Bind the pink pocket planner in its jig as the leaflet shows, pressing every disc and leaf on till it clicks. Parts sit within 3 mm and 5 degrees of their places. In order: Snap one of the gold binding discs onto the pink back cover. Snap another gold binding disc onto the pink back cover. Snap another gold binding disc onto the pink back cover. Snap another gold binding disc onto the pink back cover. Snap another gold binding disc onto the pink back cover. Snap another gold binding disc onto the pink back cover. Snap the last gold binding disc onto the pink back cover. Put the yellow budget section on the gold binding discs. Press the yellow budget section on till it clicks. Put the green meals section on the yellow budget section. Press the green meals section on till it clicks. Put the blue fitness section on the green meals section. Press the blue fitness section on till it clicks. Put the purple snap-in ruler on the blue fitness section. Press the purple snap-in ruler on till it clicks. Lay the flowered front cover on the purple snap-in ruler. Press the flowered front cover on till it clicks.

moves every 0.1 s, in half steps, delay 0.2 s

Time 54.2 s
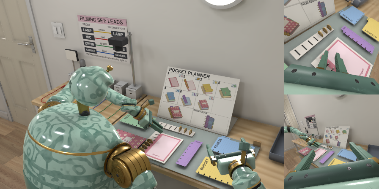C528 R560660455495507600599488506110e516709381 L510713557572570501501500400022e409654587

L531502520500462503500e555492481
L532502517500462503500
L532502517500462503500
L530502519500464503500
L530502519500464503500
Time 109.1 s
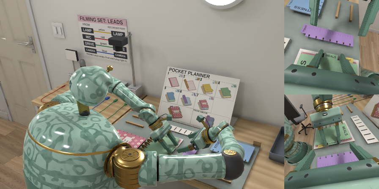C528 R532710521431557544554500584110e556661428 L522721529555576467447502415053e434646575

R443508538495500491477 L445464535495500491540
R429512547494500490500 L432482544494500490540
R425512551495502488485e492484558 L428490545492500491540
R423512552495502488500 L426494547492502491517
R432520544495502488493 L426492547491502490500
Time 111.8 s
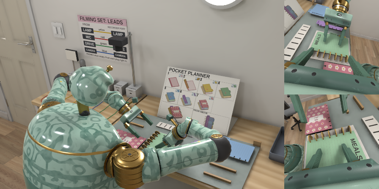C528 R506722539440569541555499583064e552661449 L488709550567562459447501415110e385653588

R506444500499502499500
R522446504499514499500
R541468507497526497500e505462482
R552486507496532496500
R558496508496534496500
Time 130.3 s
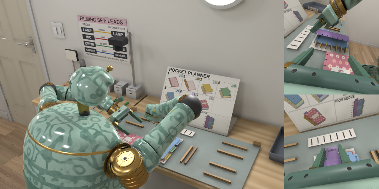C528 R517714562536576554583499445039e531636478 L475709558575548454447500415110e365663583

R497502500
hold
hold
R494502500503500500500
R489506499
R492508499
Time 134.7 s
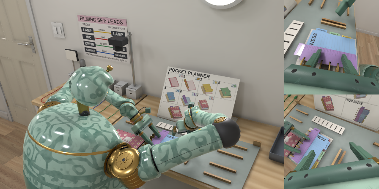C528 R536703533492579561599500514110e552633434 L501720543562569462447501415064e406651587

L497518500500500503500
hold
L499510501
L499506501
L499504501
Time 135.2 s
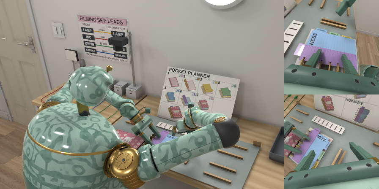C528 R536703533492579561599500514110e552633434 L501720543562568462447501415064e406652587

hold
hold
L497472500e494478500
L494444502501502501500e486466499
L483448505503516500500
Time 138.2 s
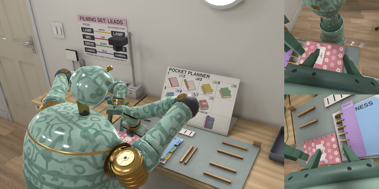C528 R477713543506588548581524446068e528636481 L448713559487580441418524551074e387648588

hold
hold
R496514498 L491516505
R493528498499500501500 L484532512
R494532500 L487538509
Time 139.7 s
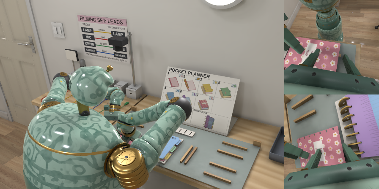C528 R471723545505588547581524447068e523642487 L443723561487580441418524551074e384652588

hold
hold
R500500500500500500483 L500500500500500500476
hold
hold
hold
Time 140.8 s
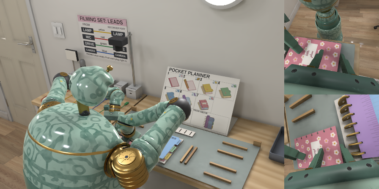C528 R471724545507588547581523446052e523643487 L442724562486580442418523552051e384652588

R497454503503494503500 L509454489500496497500
R505448503501488501500 L515450484499490496500
R520458504503476503500 L527458476497478497500
R534474505503466503500 L536472465497468497500e490496498
R539486505503462503500 L542484460497464497500
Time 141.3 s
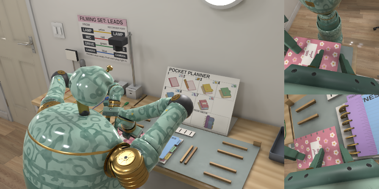C528 R473716545506588547582522448049e525638484 L443715561487580442416523550049e382649587

R538492504500462503500 L543492462499464496500
R535496504500460503500 L545496463499464496500
R537498505501460504500e530508465 L548496463500462497500
R535498504501462504500e526508469 L549498462500462497500
R534498505503462503500e523510472 L550498463500462494500
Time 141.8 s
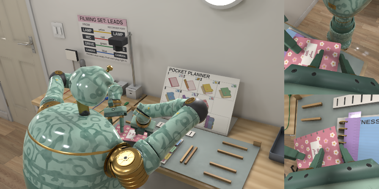C528 R485712546491588546595522476049e537637472 L452712552505580440405523522050e380650587

R532500503501462501500e520518477 L552496465500462494500
R531498502500462503500 L553496466500462494500
R528498502500462503500 L554498468502464496500
R528500502500460503500 L554496468502462496500
R527500503500460503500 L557494468500462494500
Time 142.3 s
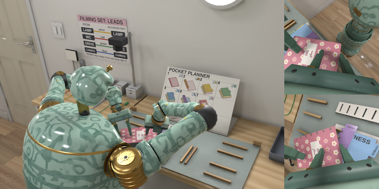C528 R497712547476588541597523509049e543640465 L464712542525580446403523489049e382651587

R525500502500462503500 L558496469500462494500e544488501
R524500500500464503500 L558496472502464496500e551484500
R523500499499462501500 L560496474502464496500e557486498
R520500498497462503500 L561496475502462496500
R520500498497462503500 L561494475502462496500
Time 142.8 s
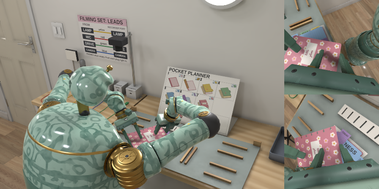C528 R508712548464588531589522541049e545646464 L478712533541581458412523458049e393649588

R519502497499462501500 L562496477502462496500
R517504495499462501500 L564498478502462496500
R516508494497462503500 L563504481502462496500
R516514494497464503500 L563508484502464496500
R510518494497472503500 L550512490502472496500
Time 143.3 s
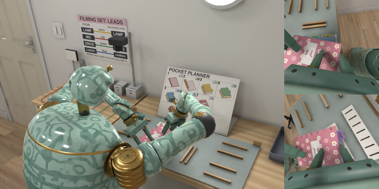C528 R516712549457589517570522568049e542650469 L493712525553581474431523431049e411649586

R503518492497482503500 L534512499502480496500
L520506504
hold
hold
hold
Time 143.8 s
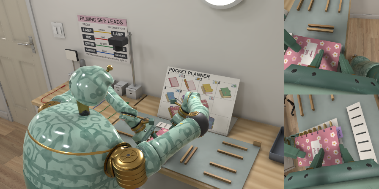C528 R520716549454588507555522581049e538653475 L503716521558580484447523419049e424655581

R483508496494492500500 L502502511502490496500
R477514499492488499500 L499506511500486494500e496508504
R480514499493490501500 L499508511500490494500
R488512495 L502508511
R492510491 L505506509
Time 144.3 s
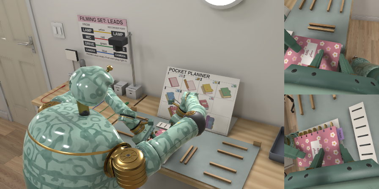C528 R518717550455589504552523583049e535653477 L502717521560579486451522416049e424656582

R492508491 L505504509
R493506493 L506504510
R495506494 L508504512
R495506494 L508504512
R493506495
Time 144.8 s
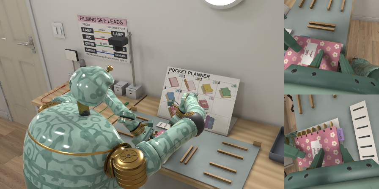C528 R518719550455589503551523583049e535655478 L502719522560579486451522415049e423658582

R492504494 L505500512
R492502491 L504500510
hold
L505498509
hold
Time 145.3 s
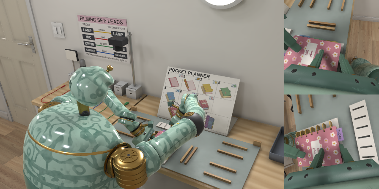C528 R518720551455589503551523583049e534655479 L502720522560578486451522416049e423659582

hold
R492502491497498503524 L505496509501498499524
hold
hold
hold
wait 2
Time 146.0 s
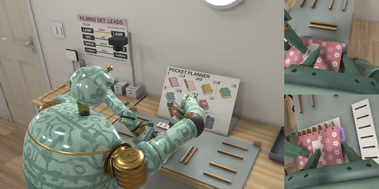C528 R517721550454589502550524583073e534656478 L503720523561578487452523415073e423658582

hold
R500470500
R503442495500502500500 L500496500
R518438476508504503500 L501472504
R537452454514506509537 L505452512497500503500
R550464439519508512500 L514468533489504512500
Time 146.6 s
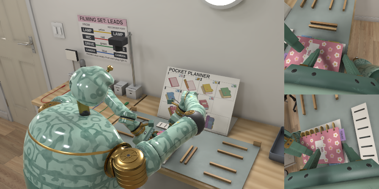C528 R518714549454589502551524583073e535652477 L503719523561578487452523415073e423658582

R555470432520510514500 L524496557479506519500
R554476431520510514500 L525516561475506517500
R555476432520510514500 L521524551479504513500
R557476431522510513500e529506394 L511528528488502508500
R555476430522510513500 L501526507
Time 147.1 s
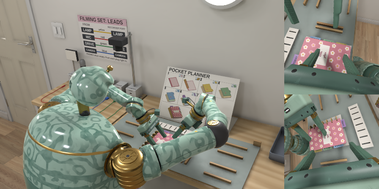C528 R530705534446582521555515582110e551650451 L507715534552582475448507415073e418654584

R555474430522510513500 L497518500
R557476431519510512500 L499506499500500500500
R558476430519510512500
R555476435521508511500
R543482449516506509500
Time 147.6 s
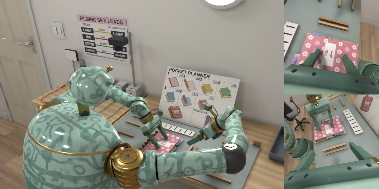C528 R546698515441569542562505578110e556653423 L509720538549582470447500415073e418658584

R529488466511504506500
R512494484505502503500
hold
hold
hold
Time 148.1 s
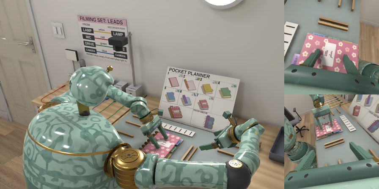C528 R556694503439558554566499575110e555656410 L509720538549582470447500415073e418658584

hold
L499510499
L499518499
L499524499
L499530499
L499530499
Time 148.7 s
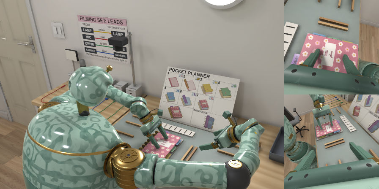C528 R556694503439558554566499575110e555656410 L509720538550581469447501415073e418658584

hold
L501502501500500500500
hold
hold
hold
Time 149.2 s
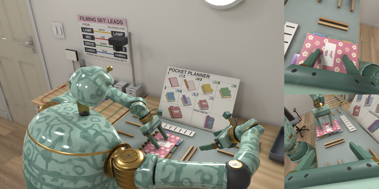C528 R556694503439558554566499575110e555656410 L509720538550580469447500415073e418659584

hold
L499472499
L491442502500500500500
L466436519496500493500
L438448536490500485537
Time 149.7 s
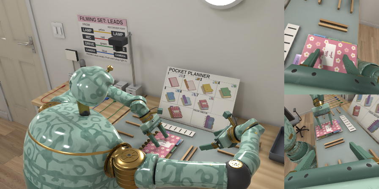C528 R556694503439558554566499575110e555656410 L509716538550581469447501415073e417658584

L424458546487500482500
L419464550487500482500
L419466550487500482500
L419468550486500481500
L416468550486500481500
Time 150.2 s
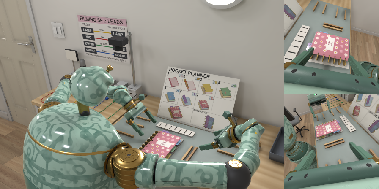C528 R556694503439558554566499575110e555656410 L489702550562568461447500415110e385657588

L421468549487502482500
L438476539490502485500
L460484525494500490500
L481492512
hold
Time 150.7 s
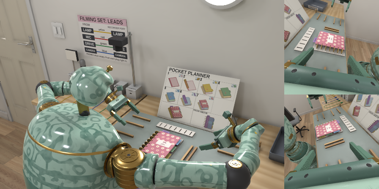C528 R556694503439558554566499575110e555656410 L471695561571555455447500415110e362660582

hold
hold
hold
hold
hold
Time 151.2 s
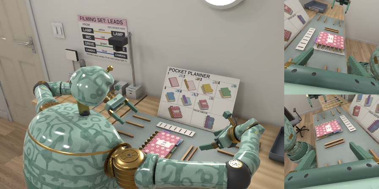C528 R556694503439558554566499575110e555656410 L470695562571554455447500415110e359660581

hold
hold
hold
hold
hold
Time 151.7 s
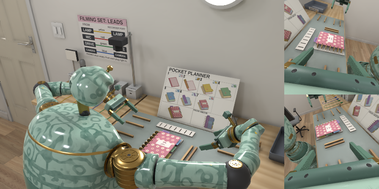C528 R556694503439558554566499575110e555656410 L470695562571554455447500415110e359660581

done
